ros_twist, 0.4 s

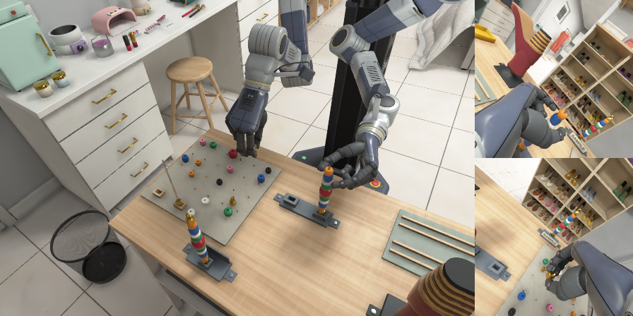R 567 -56 160, 0 -1 -100, 100 6 0, 10, tips 15 35 124, 24 59 125, 6 60 125, -10 42 56, -22 42 51. L 558 129 157, 78 -60 -18, -61 -79 0, 21, tips 15 -21 125, 15 -72 125, 6 -44 74, -10 -40 66, -22 -39 60. Base. Camera 992 237 652, -55 -45 -71, -55 83 -9

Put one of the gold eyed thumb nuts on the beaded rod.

right_twist: {linear: {x: 0.026, y: 0.146, z: 0.055}, angular: {x: 0.00, y: 0.02, z: 0.71}}
right_gripper: {position: 0.000}
right_thumb: {thumb_x: 0.000, thumb_y: 0.000, thumb_z: 0.000}
right_index: {index_x: 0.000, index_y: 0.000, index_z: 0.000}
right_middle: {middle_x: 0.000, middle_y: 0.000, middle_z: 0.000}
right_ring: {ring_x: 0.000, ring_y: 0.000, ring_z: 0.000}
right_little: {little_x: 0.000, little_y: 0.000, little_z: 0.000}
left_twist: {linear: {x: 0.000, y: 0.000, z: 0.000}, angular: {x: 0.00, y: 0.00, z: 0.00}}
left_gripper: {position: 0.021}
left_thumb: {thumb_x: 0.000, thumb_y: 0.000, thumb_z: 0.000}
left_index: {index_x: 0.000, index_y: 0.000, index_z: 0.000}
left_middle: {middle_x: 0.000, middle_y: 0.000, middle_z: 0.000}
left_ring: {ring_x: 0.000, ring_y: 0.000, ring_z: 0.000}
left_little: {little_x: 0.000, little_y: 0.000, little_z: 0.000}
cmd_vel: {linear: {x: 0.000, y: 0.000}, angular: {z: 0.000}}
